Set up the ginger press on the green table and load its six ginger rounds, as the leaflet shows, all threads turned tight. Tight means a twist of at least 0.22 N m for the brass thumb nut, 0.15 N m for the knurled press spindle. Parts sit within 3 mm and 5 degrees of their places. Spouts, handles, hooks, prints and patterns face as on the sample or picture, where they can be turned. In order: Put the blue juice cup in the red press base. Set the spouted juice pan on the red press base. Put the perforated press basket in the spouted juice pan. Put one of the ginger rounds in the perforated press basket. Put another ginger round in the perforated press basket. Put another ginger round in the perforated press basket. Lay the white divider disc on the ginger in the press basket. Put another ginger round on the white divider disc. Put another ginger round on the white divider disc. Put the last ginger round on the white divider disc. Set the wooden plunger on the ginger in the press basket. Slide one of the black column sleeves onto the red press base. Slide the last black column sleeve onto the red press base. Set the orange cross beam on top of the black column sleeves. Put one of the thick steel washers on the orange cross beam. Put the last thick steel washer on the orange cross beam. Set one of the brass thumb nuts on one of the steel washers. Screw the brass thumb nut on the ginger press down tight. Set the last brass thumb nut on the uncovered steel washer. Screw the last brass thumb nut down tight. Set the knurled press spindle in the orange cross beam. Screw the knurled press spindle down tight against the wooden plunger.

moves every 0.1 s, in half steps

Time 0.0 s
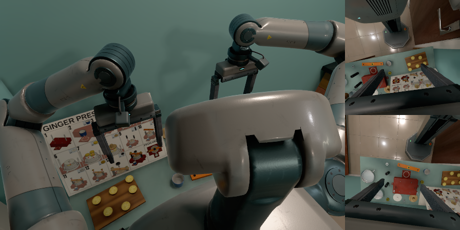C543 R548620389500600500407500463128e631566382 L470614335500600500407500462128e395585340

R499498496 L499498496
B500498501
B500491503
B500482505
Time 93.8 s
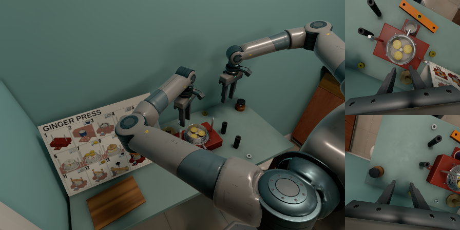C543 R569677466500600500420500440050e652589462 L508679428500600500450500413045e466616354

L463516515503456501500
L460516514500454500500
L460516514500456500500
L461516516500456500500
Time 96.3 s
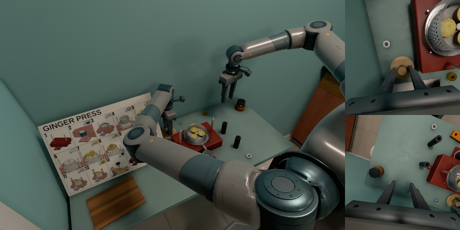C543 R569677466500600500420500440050e652589462 L486705437500600500541500409045e470629354

hold
hold
L501498497500500500481
hold
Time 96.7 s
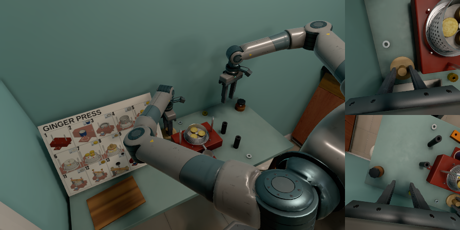C543 R569677466500600500420500440050e652589462 L486706437500600500541500409036e470630354

hold
L499498498500500500496
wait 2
L501494497
L500470496
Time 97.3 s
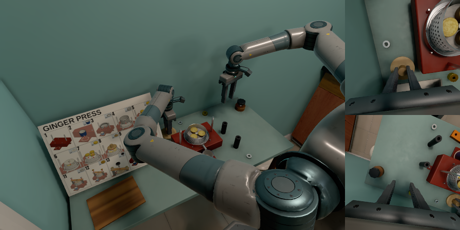C543 R569677466500600500420500440050e652589462 L486706437500600500541500409028e470630354

L500438496
L503402497
L507380495
L519370488
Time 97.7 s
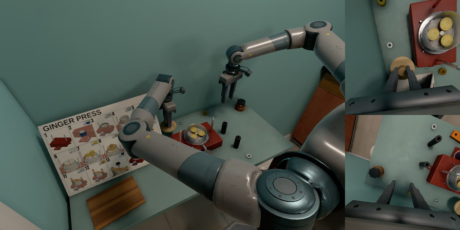C543 R569677466500600500420500440050e652589462 L486689437500600500541500409028e467622354

L533372480
L553380470
L570394459
L590420449
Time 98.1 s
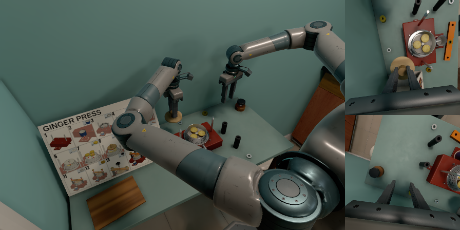C543 R569677466500600500420500440050e652589462 L496668432499600500541501409028e465612353

L604448443e499472503
L610488441e502482506
L606522443499500498500e505498507
L592546450e511522511
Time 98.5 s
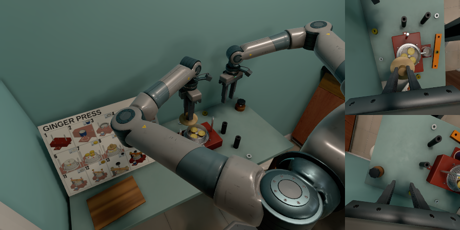C543 R570676466500600500420500440050e652589462 L515666422499600501541501409028e465608354

L572554460e513538510
L547554473
L526548483
L512532491
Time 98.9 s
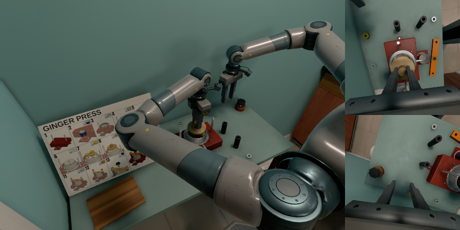C543 R569677466500600500420500440050e652589462 L523676418500600500541500409028e466614355

L505518496
L501506497
hold
hold
hold
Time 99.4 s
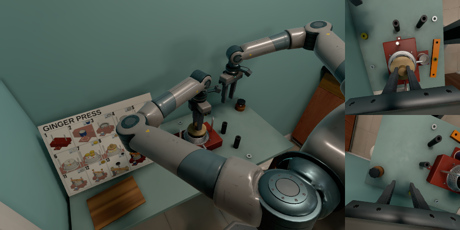C543 R569677466500600500420500440050e652589462 L523678418500600500541500409028e466616355

L497506497
L495514498
L497528497
L499536496
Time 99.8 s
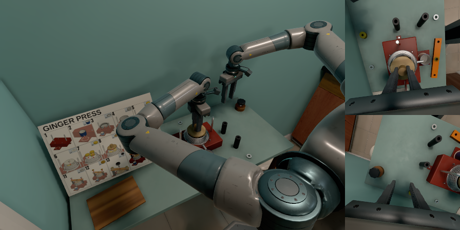C543 R569677466500600500420500440050e652589462 L523681418500600500541500409028e466617354

L501530497
hold
L503504497
hold
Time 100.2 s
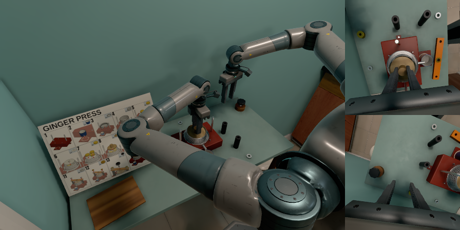C543 R569677466500600500420500440050e652589462 L523684418500600500541500409028e467620354

hold
L501498497500500500513
hold
hold
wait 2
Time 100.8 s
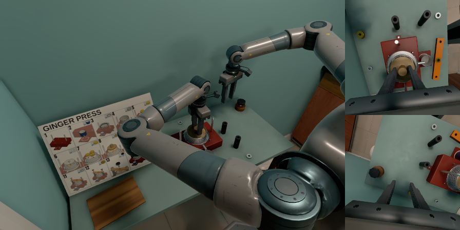C543 R569677466500600500420500440050e652589462 L523684418500600500541500409041e467620354

hold
L499494498
L499474498
L505450496
L527428493
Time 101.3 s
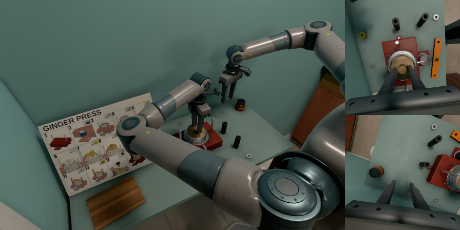C543 R569677466500600500420500440050e652589462 L523679417500600500541500409041e467618354

L555422491
L583430486
L601442483
L614462483
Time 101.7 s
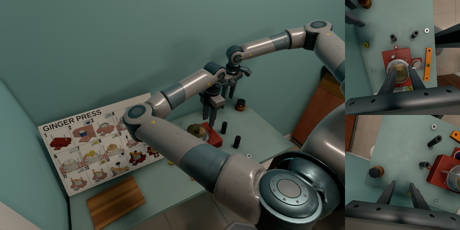C543 R569677466500600500420500440050e652589462 L538667415500600500541501409041e471611361

L618482483
L617512481
L613532481
L605550482
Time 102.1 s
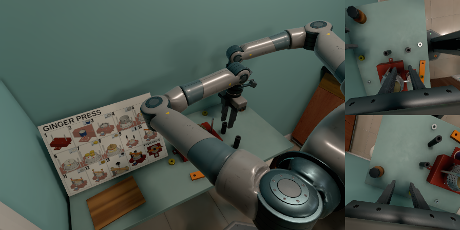C543 R570677466500600500420500440050e652589462 L559670412499600500541500409041e484612373

L595556484
L577560487
L558558490
L536550492
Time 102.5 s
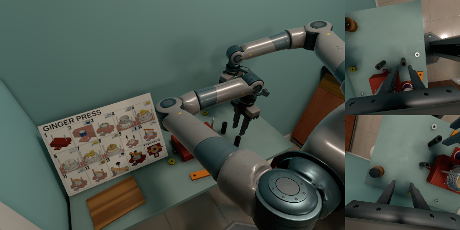C543 R570677466500600500420500440050e652589462 L573681411499600500541500409041e494620379

L517542495
L507528495
L503516497
hold
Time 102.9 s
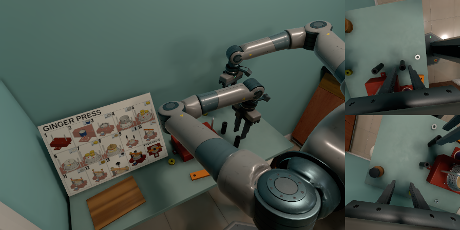C543 R569677466500600500420500440050e652589462 L574686410500600500542500409041e496624379

hold
L499498496
hold
hold
hold
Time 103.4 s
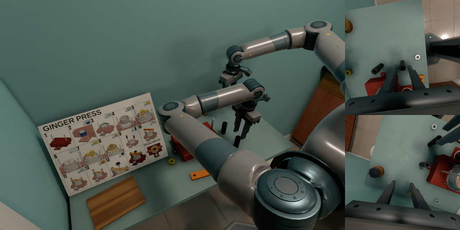C543 R570677466500600500420500440050e652589462 L574686410500600500541500409041e496624379

L499526496
L499552496
L499564496
L499554496
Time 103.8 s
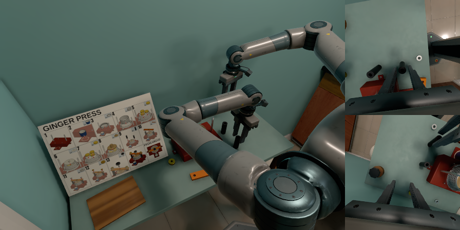C543 R570677466500600500420500440050e652589462 L574694410500600500541500409041e496628377

L499534498
L499518496
hold
hold
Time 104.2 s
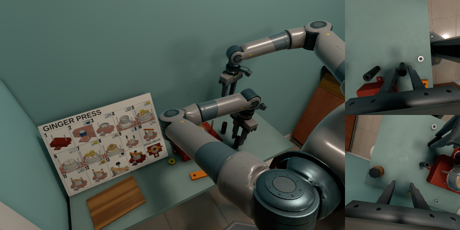C543 R570677466500600500420500440050e652589462 L574698410500600500542500409041e496631377

hold
L501498497500498500483
hold
hold
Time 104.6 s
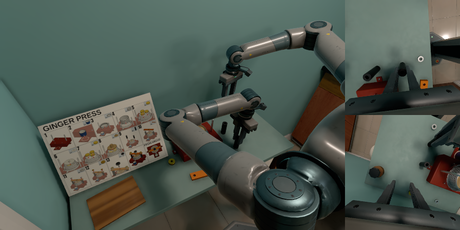C543 R569677466500600500420500440050e652589462 L574698410500600500542500409025e497631377

L499498498502500499497
hold
hold
hold
hold
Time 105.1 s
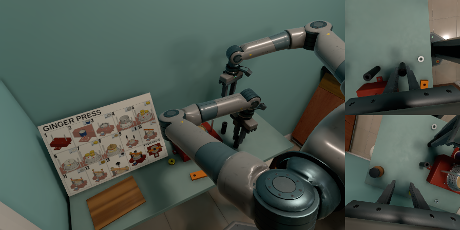C543 R569677466500600500420500440050e652589462 L574698410500600500542500409025e496631376

L499484496
L499458496
L488428496
L473404496
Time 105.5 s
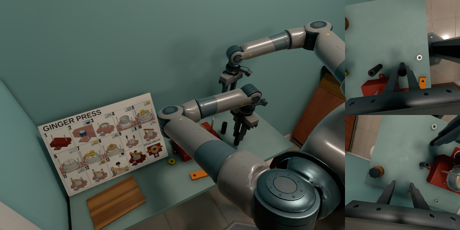C543 R570677466500600500420500440050e652589462 L573690410500600501542501409025e495628377

L450396492
L425402491
L406418490
L392434489
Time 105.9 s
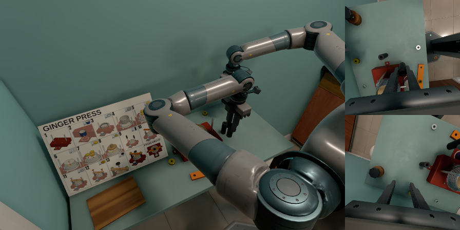C543 R569677466500600500420500440050e652589462 L559673410500600501542501409025e485616373

L386444489498500501500
L382448489
L382450489
L382450489
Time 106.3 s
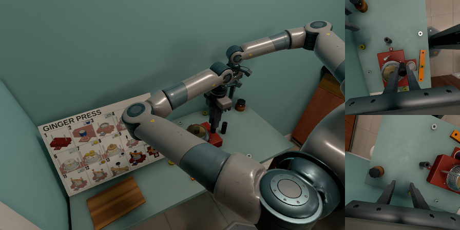C543 R569677466500600500420500440050e652589462 L538664408500600500542500409025e471610361

L382450489
Re494504500 L382448489e442442424
L384450490e448440428
Re494504500 L389450491e456448432
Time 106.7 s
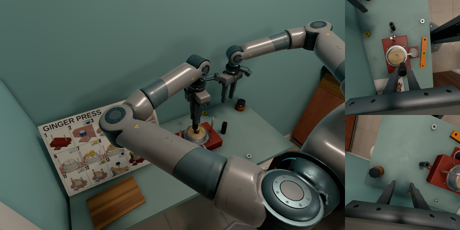C543 R569676466500600500420500440050e652589462 L517655407500600500542500409025e460601348

L398458491
L408468491
L428488492
L455510494
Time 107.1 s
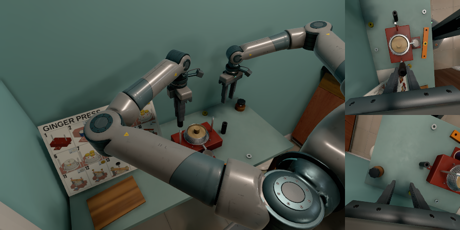C543 R569676466500600500420500440050e652589462 L501651406500600500542500409025e454597337

L477522496
L492520497
L499510498
hold
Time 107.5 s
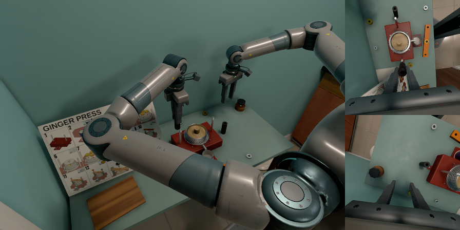C543 R569677466500600500420500440050e652589462 L499654406500600500542500409025e453599336

hold
L501498497
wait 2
L512506504
L523514508
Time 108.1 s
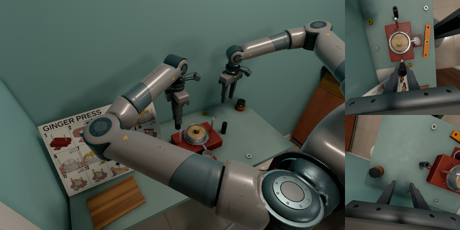C543 R569676466500600500420500440050e652589462 L500655407500600500542500409025e453599336

L523520508
L515518505
L506518500
L503520497
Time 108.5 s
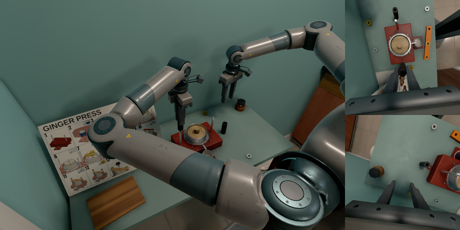C543 R569677466500600500420500440050e652589462 L502659408500600500542500409025e455601338

L500540496
L501562497
L501580497
L501586497
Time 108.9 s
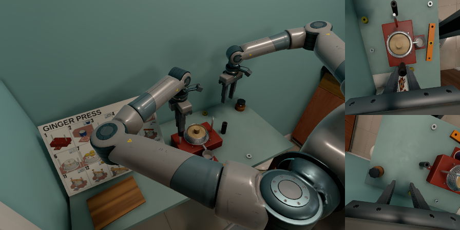C543 R569676466500600500420500440050e652589462 L502670408500600500542500409025e455607338

L501586497
L501580497
L501560497
R500496494 L501536497
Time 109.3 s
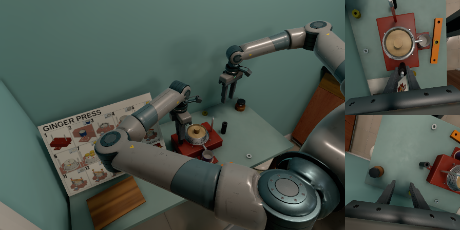C543 R569677466500600500420500440050e652589462 L502684408500600500542500409025e455615337

R499488481 L501516497
R495480461 L501506497500500500512
R487488430
R481506404
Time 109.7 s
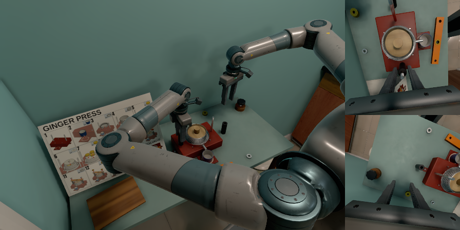C543 R568675458500600500420500440050e651588462 L502685408500600500542500409037e455617337

R478518390e457504500
R481524392500500500491e452508500 L499494498
R482526406e457510500 L500474500
R488532425e459518499 L499448498
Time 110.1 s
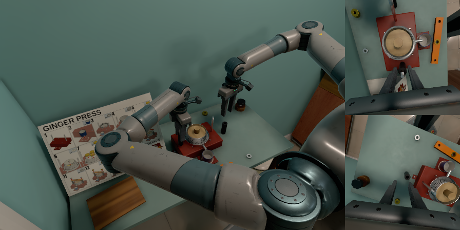C543 R564679440500600501420501440041e643588462 L502683408500600500542500409037e455616337

R493536451e472522500 L494420490
R497536471e478526500 L482406477
R501526487e492520501 L460424454
R501514493e494512500 L438456430
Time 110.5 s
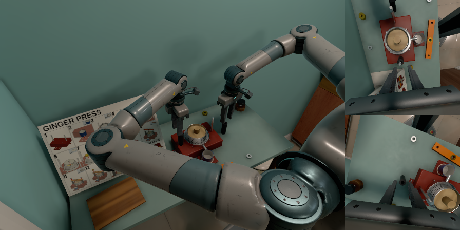C543 R563685436500600500420500440041e639592462 L497669403500600500542500409037e452608333

R499504498 L421488415
L416502408500500500513
L420508411
R501500497 L424510418
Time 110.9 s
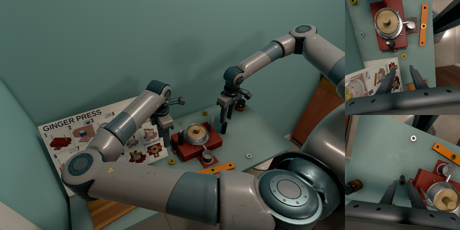C543 R562686435500600500420500440041e639592462 L482669388500600501542501409050e445607314

L436516431e485500413
L449522443
L467530461
L483532479
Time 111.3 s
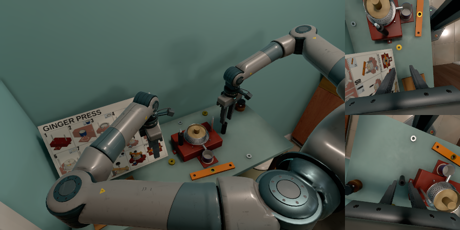C543 R563686435500600500420500440041e639593462 L473674378500600500542500409050e443608299

L494526491
L499514496
hold
R504498499
L504498499
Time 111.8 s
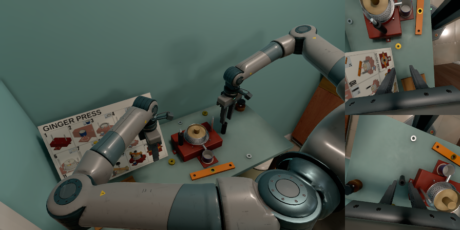C543 R563686435500600500420500440041e639593462 L472677378500600500542500409050e443609298

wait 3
L503498501
R504498500 L505498502
hold
R504498500
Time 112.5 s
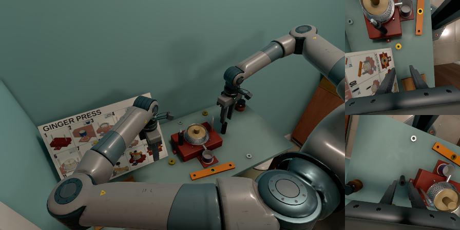C543 R563686435500600500420500440041e639593462 L473677378500600500542500409050e443609298

hold
hold
hold
R502526499
R503552501
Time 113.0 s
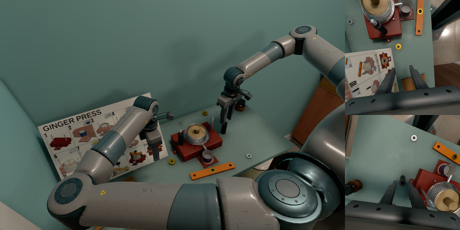C543 R563688436500600500420500440041e639593462 L473677378500600500542500409050e443609298

R502564499
R501554502
R502536499
hold
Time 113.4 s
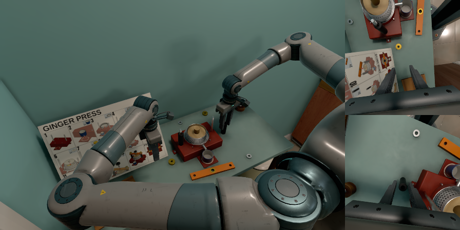C543 R563698436500600500420500440041e638600462 L473677378500600500542500409050e443609298

hold
R502500499
R502500499501500502482
hold
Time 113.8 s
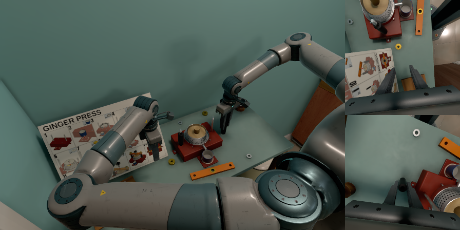C543 R563698436500600500420500440026e638601462 L473677378500600500542500409050e443609298

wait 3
R502498499500500500496
R502494499
R502472499
R504442499
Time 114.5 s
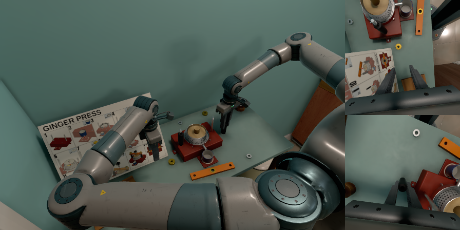C543 R563697436500600500420500440026e638600462 L473677378500600500542500409050e443609298

R504410499e508442499
R503388497e514428499
R501374497e509426494
R497370497e505426491
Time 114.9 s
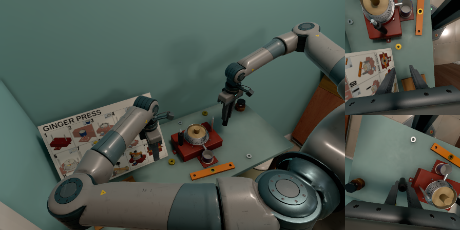C543 R563679436499600501420500440026e641588462 L473677378500600500542500409050e443609298

R485374495e496426489
R470380488
R445398481
R426418476
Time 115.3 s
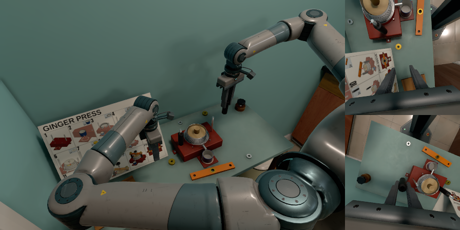C543 R558657434500600500420500440026e638576460 L473677378500600500542500409050e443610298

R417448475
R424472476
R445500481
R470518488
